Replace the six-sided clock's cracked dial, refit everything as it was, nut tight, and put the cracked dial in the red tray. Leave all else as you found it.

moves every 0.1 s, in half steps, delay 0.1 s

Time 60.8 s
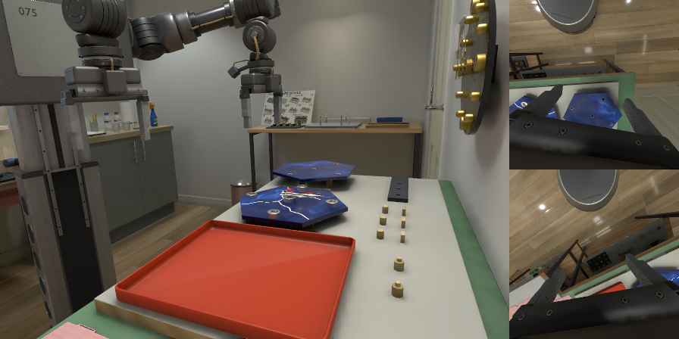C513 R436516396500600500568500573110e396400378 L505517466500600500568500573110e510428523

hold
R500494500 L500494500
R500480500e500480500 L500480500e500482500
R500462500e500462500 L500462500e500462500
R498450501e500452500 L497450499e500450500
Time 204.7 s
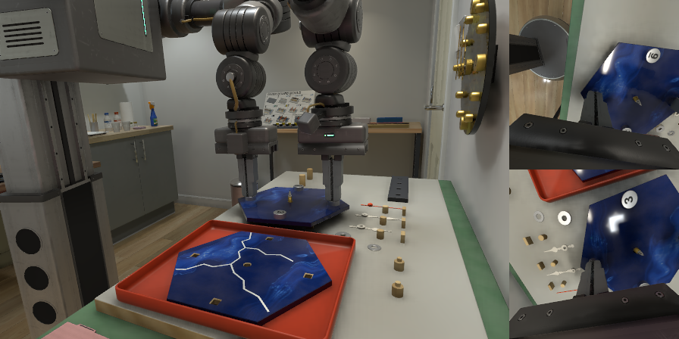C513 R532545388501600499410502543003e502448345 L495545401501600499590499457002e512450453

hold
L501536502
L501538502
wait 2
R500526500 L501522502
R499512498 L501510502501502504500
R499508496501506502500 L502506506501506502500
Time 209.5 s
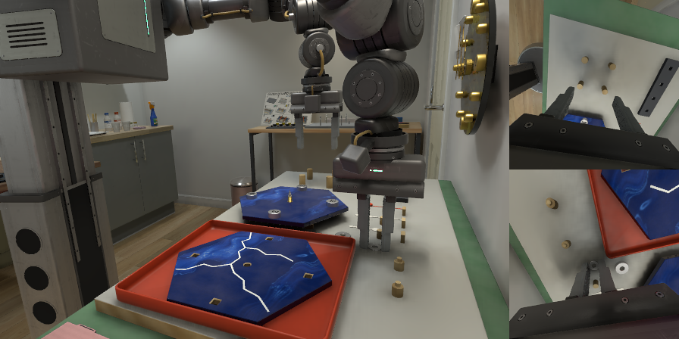C513 R539553357500600500410500543017e495451329 L536530440500600500590500457070e525434494

R494442506500492500500e498452488
R486430515500482500500
R473444537500458500500
R457472558500434500500
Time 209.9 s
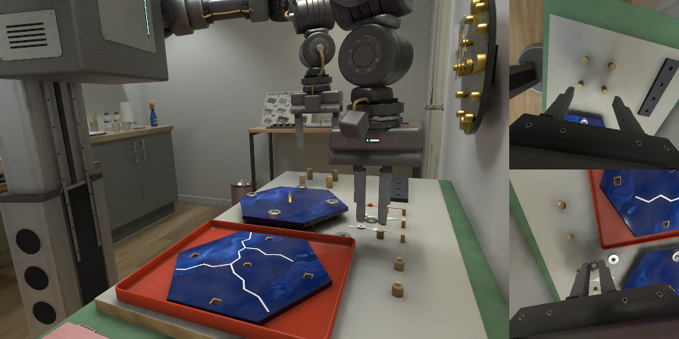C513 R538542359500600500406500535017e495443327 L536530440500600500590500457070e525434494

R448492569498420501500
R447498572498416501500
R447500572501416502500
R447500572501416502500e516486539
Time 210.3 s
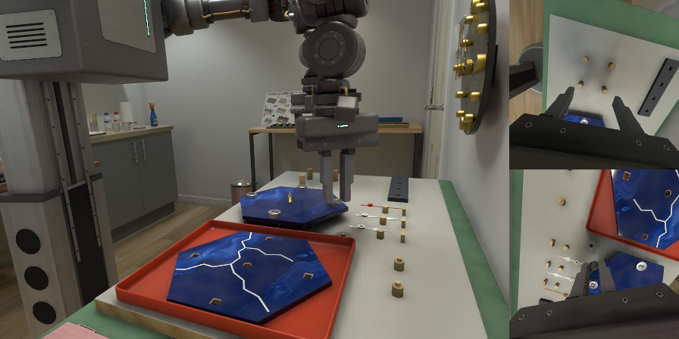C513 R528540373500600499402500481017e497439330 L536530440500600500590500457070e525434494

R447500572500416500500e518480547
R448500569500418500500e518484551
R450500568500422500500
R453500561501428502500
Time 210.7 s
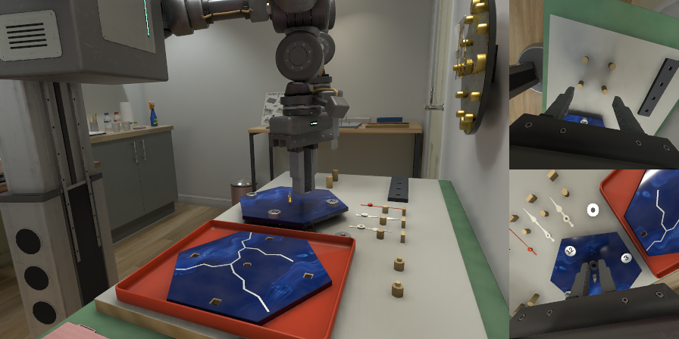C513 R518540387500600500428500430017e500436339 L536530440500600500590500457070e525434494

R466504548501446502500
R478506529500466500500
R490506514500484500500
hold
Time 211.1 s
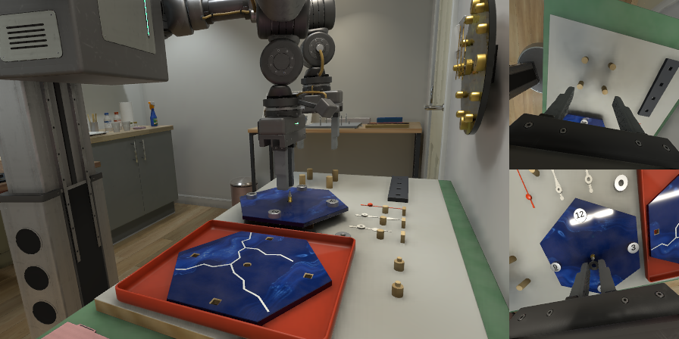C513 R512540395500600500456500410017e503435346 L536530440500600500590500457070e525434494

hold
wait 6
R501500497
R505500496
R509502495
